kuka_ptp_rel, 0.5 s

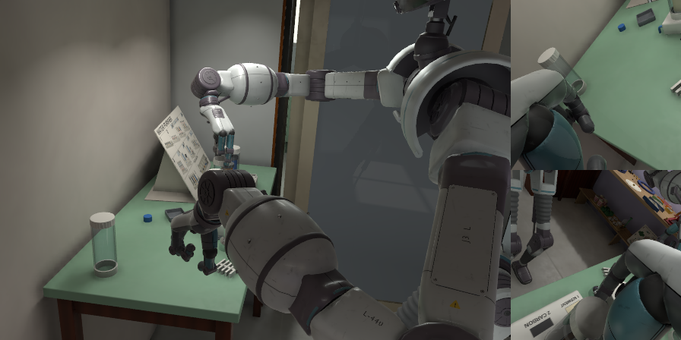R joints 93 55 -74 95 118 -89 -85, 628 -252 215, -1 0 -100, -56 83 1, 33, tips 21 22 153, 23 94 155, 9 56 78. L joints 36 60 -24 129 54 -67 15, 562 251 134, 0 0 -100, -85 53 0, 18, tips 24 -31 133, 25 -86 136, 9 -54 93. Torso joints 498. Base. Camera 315 1028 663, 15 -93 -34, -98 -18 6

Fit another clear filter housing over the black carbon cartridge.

R: PTP_REL {A1 -2.41, A2 9.28, A3 0.37, A4 10.37, A5 -7.28, A6 23.89, A7 33.55}
R: GRIP(17.8)
L: PTP_REL {A1 0.12, A2 0.06, A3 0.11, A4 -0.08, A5 0.21, A6 0.04, A7 -0.11}
L: GRIP(18.3)
SET_torso({t1 -1.0})
